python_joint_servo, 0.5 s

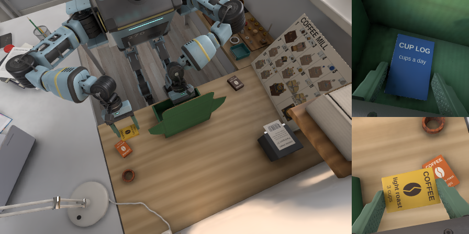R joints 141 54 -102 112 72 -71 63, 600 -261 108, 51 0 -86, -1 -100 0, 73. L joints 137 14 -113 102 59 -69 100, 589 20 20, 58 -1 -82, 0 -100 1, 66. Torso joints 264. Base. Camera 934 -140 816, -39 11 -91, 41 91 -6
right.servo_j([2.456, 0.935, -1.781, 1.953, 1.249, -1.244, 1.095])
right.gripper.move(0.073)
left.servo_j([2.387, 0.241, -1.972, 1.783, 1.023, -1.200, 1.739])
left.gripper.move(0.066)
torso.move(0.264)
base.move(0.000, 0.000, 0.000)

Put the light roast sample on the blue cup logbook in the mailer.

right.servo_j([2.456, 0.935, -1.780, 1.954, 1.249, -1.245, 1.096])
right.gripper.move(0.070)
left.servo_j([2.434, 0.259, -1.926, 1.799, 1.085, -1.234, 1.696])
left.gripper.move(0.070)
